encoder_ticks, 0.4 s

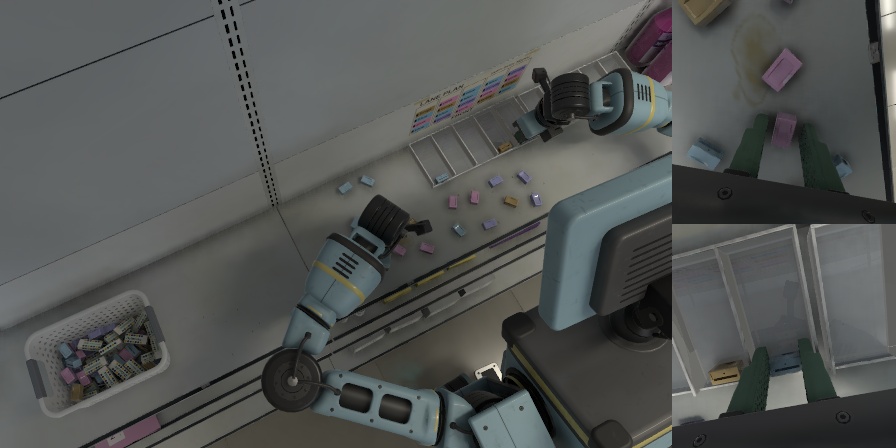R joints 113 38 -77 101 -97 97 -119, 534 -180 1018, 17 0 -99, 2 -100 0, 28. L joints 127 56 -94 118 -81 92 -58, 436 254 1014, 1 0 -100, -86 51 -1, 31. Torso joints 428. Base. Camera 177 485 2136, 30 -16 -94, -44 -90 1
3332,2485,1167,3202,941,3152,689,28,3493,2685,976,3391,1125,3094,1383,31,428,0,0,2048

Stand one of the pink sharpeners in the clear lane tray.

3332,2484,1167,3202,941,3152,689,38,3493,2685,976,3391,1126,3095,1383,13,428,0,0,2048
